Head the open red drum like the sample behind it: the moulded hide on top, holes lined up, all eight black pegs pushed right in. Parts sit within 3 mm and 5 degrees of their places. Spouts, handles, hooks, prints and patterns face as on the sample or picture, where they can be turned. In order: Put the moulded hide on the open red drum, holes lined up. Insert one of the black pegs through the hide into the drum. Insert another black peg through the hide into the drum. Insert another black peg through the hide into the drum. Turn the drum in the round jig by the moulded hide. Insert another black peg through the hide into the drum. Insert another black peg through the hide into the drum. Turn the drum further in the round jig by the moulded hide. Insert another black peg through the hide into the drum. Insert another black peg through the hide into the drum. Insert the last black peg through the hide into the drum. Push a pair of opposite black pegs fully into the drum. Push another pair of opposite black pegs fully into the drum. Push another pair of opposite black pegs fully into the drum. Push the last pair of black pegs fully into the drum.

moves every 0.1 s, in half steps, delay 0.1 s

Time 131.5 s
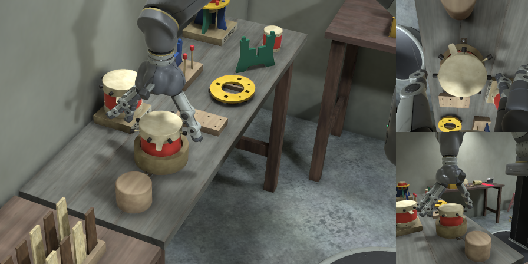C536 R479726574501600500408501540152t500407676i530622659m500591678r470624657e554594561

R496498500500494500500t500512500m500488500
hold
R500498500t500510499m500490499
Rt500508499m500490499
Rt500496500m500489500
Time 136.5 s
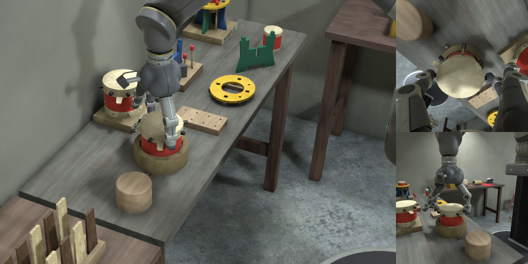C536 R478726575501600500464500593118t500425677i530604673m500566679r470605671e552594553

Rr500495502
Rr500495503
Rt500506501i500502499m500490501r500497502
Rt500501500i500500501m500499500r500502499
R502500499t500498500i500499500m500501500
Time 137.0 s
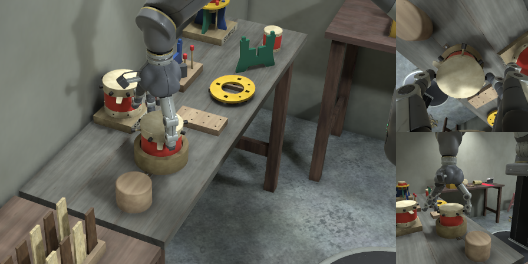C536 R478726575501600500464500593119t500425677i530605673m500567679r470601674e552594553

Rt500497500m500502500r500503498
R500498500t500497500i500503498m500503500
Rt500494500i500509495m500508500r500506497
R500500500500506500500t500487499i500519488m500517499r500513492
R500500500500518500500t500486499i500516489m500519499r500515490
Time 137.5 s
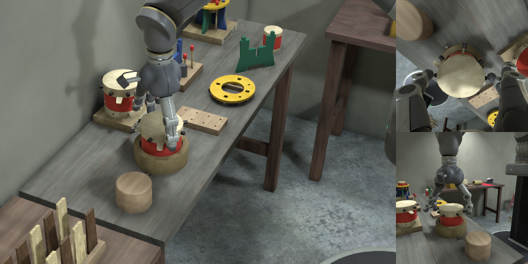C536 R478725575500600500465500594135t500418677i530604673m500577679r470609669e552594552

R500500500500538500500i500518487r500513490
R503500501500562500500r500509492
R502500499500574500500i500510492r500505496
R502500499500576500500r500504496
R500500500502564499500i500505496r500505496
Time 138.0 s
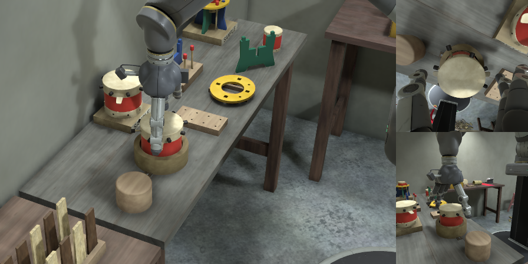C536 R479726575500600499522501598152t500407676i530619662m500590678r470622660e550595547

R501500502502538499500r500503497
R500500500500518500500t500508500i500506495m500492500
Rt500513500m500488500
R500498500t500512500m500489500
Rt500510499m500489499
